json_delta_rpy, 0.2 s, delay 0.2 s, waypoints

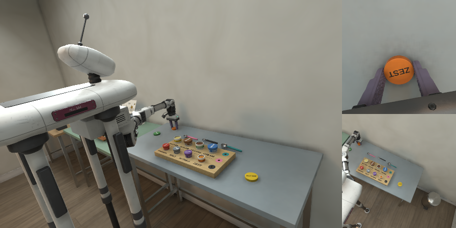R 876 274 15, 1 -1 -100, 0 100 -1, 47. Base. Camera -228 -841 649, 67 68 -31, 67 -73 -16

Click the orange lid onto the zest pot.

{"arm": {"position": {"x": -7.4, "y": -6.8, "z": 20.0}, "rotation": {"roll": 0.3, "pitch": 0.0, "yaw": -0.1}, "grip": 0.32}, "base": {"forward": -0.1, "left": 0.3, "turn_left": 0.0}}
